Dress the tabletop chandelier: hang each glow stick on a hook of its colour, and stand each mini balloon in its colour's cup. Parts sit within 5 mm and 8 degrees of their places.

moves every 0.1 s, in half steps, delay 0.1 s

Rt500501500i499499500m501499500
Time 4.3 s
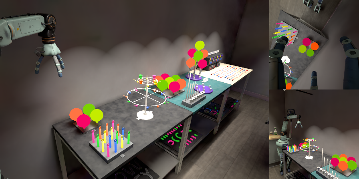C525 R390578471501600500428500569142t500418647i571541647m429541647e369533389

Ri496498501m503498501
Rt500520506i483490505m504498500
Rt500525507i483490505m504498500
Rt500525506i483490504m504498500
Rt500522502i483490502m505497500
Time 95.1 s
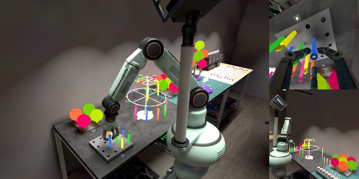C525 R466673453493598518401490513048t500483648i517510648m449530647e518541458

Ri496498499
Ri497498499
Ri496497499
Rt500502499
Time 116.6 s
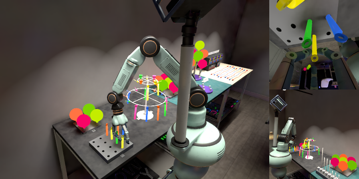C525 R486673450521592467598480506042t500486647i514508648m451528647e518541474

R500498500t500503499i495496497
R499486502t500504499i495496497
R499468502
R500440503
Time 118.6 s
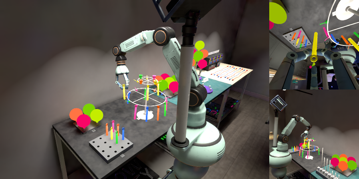C525 R484620529515592463598480491041t500486647i512508647m451528647e539533504

R527476620501514498500
R537478620500516500500
R548480617502518501500
R561480607503522500500
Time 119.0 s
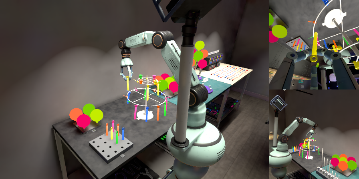C525 R490615553511592462596480481041t500486647i512508647m451528647e540539514

R574482599501524498500
R588486588501526498500
R597492574501528498500
R601498557501528498500
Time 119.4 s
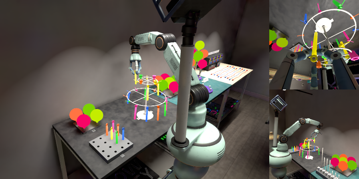C525 R509611577504592462590480461041t500486647i512508647m451528647e551543526

R591510538501524498500
R565526516501518498500
R534540500501510498500
R514540493
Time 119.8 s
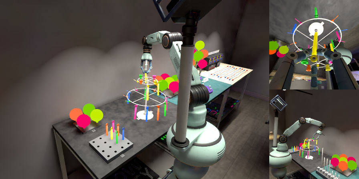C525 R526615583497592462582480446041t500486647i512508647m451528647e558540528

R502532491
R500518494
hold
hold
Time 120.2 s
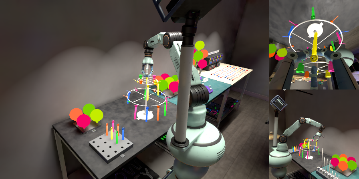C525 R527621582498592462582480446041t500486647i512508647m451528647e558540527

R500502497502498507500
R502504491502496510500
R504506485502498510500
R501510480502498507500
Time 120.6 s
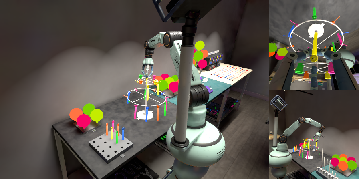C525 R527621580494593463583484447041t500486647i512508647m451528647e560538525

R499512476
R499514473
R501514477
R500510484
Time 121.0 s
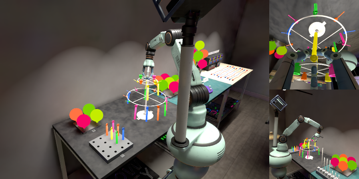C525 R527624576492593464584487448041t500486647i512508647m451528647e560535523

R499504492
hold
R500500500
hold
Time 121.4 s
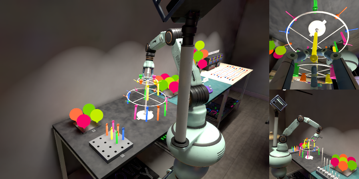C525 R527625574492593464584487448041t500486647i512508647m451528647e560534521

Rt500497499i503501500
hold
Rt500497499i503502500
Rt500497499i502502500
Rt500497499i503501499
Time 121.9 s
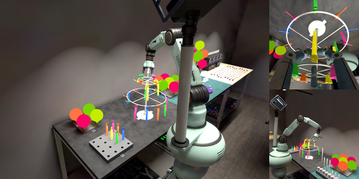C525 R527625574492593464584487448045t500483646i515510647m451528647e560534521

Rt500495500
Rt500494501i503501500
Rt500495501i504502501
Ri504502501
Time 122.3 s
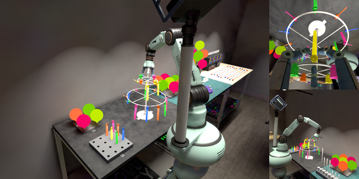C525 R527625574492593464584487448050t500478646i517510646m451528647e560534521

hold
hold
R500486500
R500470500
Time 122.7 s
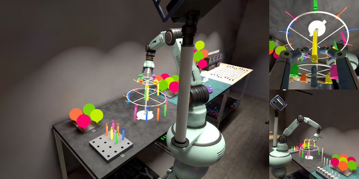C525 R527625574492593464584487448054t500475647i521512647m451528647e560534521

R498446499
R498428493
R493422471500496500500
R490426444500494500500
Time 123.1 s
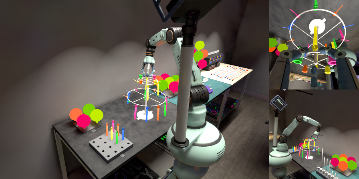C525 R527612572492593464584487448054t500475647i521512647m451528647e562529515

R483450412500492500500
R477474388500490500500
R475496381500490497500
R473512380500488497500
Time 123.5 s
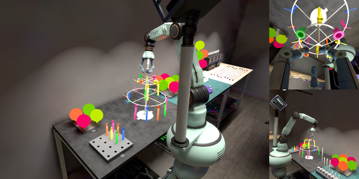C525 R522603552495593464588487453054t500475647i521512647m451528647e565520498

R470524380500484500500
R466532382500482500500
R463540385500482500500
R460544390500480500500
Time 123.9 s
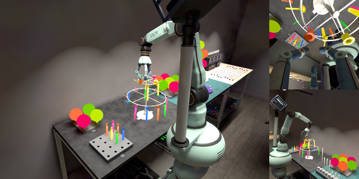C525 R515608526500594465592486464054t500475647i521512647m451528647e567516486

R456550394501478498500
R453556397501476498500
R452564399500476500500
R449568402502474501500
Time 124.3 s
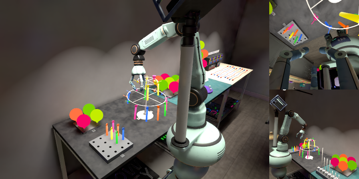C525 R507618505507594467597485478054t500475647i521512647m451528647e564516483

R447570408503474500500
R446574409503472500500
R443578413502472501500
R442580417502472501500
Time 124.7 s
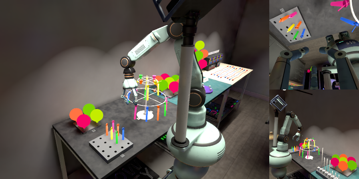C525 R494635483515595472599485501054t500475647i521512647m451528647e547522482

R442582420503470503500
R444586424503470503500
R449588430502472501500
R456586444502478501500
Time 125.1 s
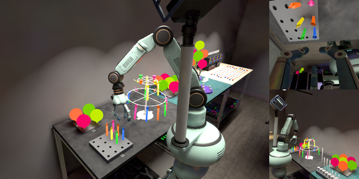C525 R482653466521595478596484523054t500475647i521512647m451528647e527533476

R472582465500486503500
R489570488
R498552499
R500536500
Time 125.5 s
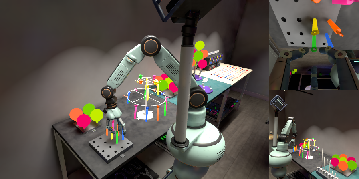C525 R477670460522595480594485531054t500475647i521512647m451528647e517542474

R500520500
hold
hold
hold
Rt500503501i498498501m497502500
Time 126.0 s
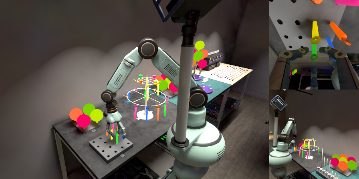C525 R477673460521596480594485531054t500475647i521512647m451528647e515544474

hold
Rt500503501i497499501
Rt500504501i497499501
Rt500504500i497498500
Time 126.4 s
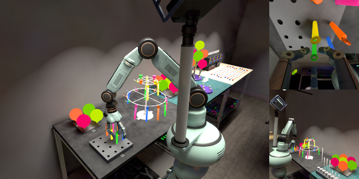C525 R477673460521596480594485531052t500479648i519511648m449530647e515544474

Rt500506499i496498499
Rt500506499i495497499
Rt500504499
Ri497498499
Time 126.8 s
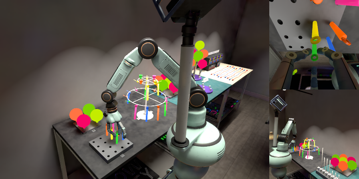C525 R477673460521596480594485531045t500485647i514508648m449530647e515544474

Rt500502499i495497498
Rt500503499i495496497
Ri495496497
R500498500t500504498i495495497
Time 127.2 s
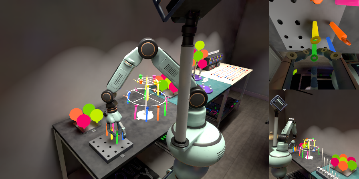C525 R477673460521596480594485531043t500486647i513508647m449530647e515544474

R499486502
R499466502t500504498i496495498
R500434506500496500500
R502408513500492500500
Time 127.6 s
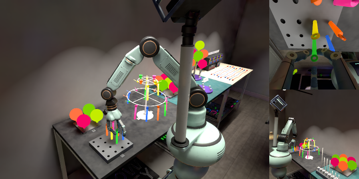C525 R477667460522596480594485531043t500486646i513508647m449530647e517541474

R503396537500480500500
R505392562498464499500
R507404585500450497500
R507424603501442498500
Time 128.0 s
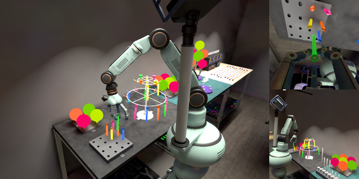C525 R478645470525596484586486550043t500486646i513508647m448530647e529531476

R507452619501436498500
R506476629501432498500
R505502633501434498500
R506520636501436498500
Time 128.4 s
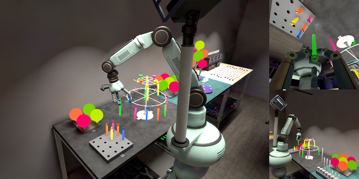C525 R480635497529596498553486583043t500486646i513508647m448530647e534529482

R505536633503440500500
R506548620503446500500
R512560591503460500500
R515568560503476500500
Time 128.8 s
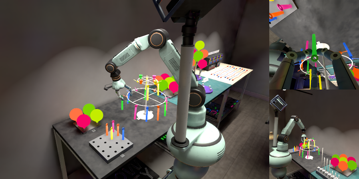C525 R482645526528595511512485598043t500486646i513508647m449530647e530535493

R513558532503488500500
R508540512
R506520502
R503508500
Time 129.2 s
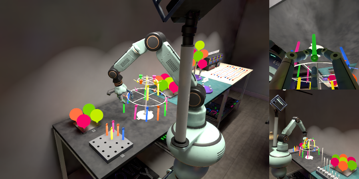C525 R484654530528595513507484598043t500486646i513508647m449530647e527538496

hold
hold
R504502501500500503500
R509506505503502505500
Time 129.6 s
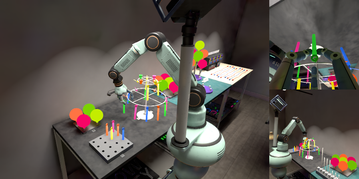C525 R485655530527595514507484598043t500486646i513508647m449530647e528538496

R514508509
R516510509
R519512511499500502500
R524514512
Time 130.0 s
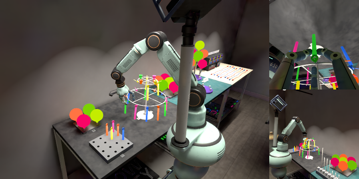C525 R488657532525596515508483598043t500486646i513508647m449530647e529537496

R522514511
R515510507
hold
R502502501
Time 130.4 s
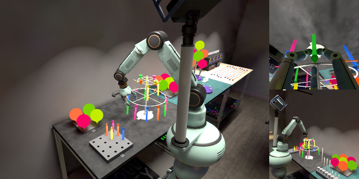C525 R492659534525596514509483598043t500486646i513508647m449530647e530537498

hold
hold
Rt500497499i503501500
hold
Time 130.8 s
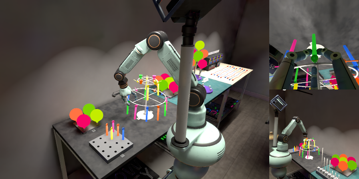C525 R492659534525596514509483598043t500486646i513508647m449530647e530537498

Rt500497499i503502500
Rt500497499i502502500
Rt500495500i502502500
Rt500494501i503501500
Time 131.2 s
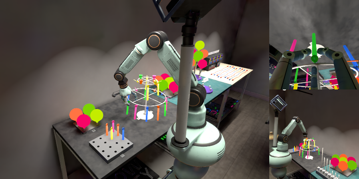C525 R492659534525596514509483598049t500481645i516510647m449530647e530537498

Rt500494502
Ri503501499
hold
Ri503502500
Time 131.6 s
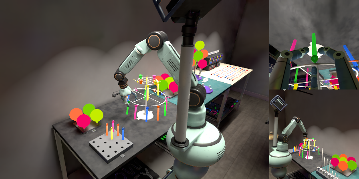C525 R492659534525596514509483598054t500476647i519511647m449530647e530537498

hold
hold
R500484500
R498468499
R495448493500506500500
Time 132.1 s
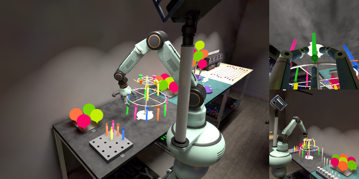C525 R492658534525596514509483598056t500476647i521512647m449530647e531536498

R490432484501518498500
R475428458500542497500
R460434432498566496500
R457458414498586493500
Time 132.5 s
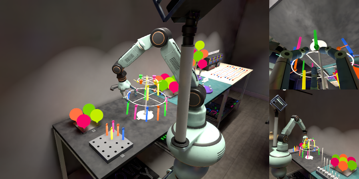C525 R489644529527596510524483595056t500476647i521512647m448530647e534532494

R462488402496594492500
R470520393495598493500
R477544388494602495500
R485562391493598496500
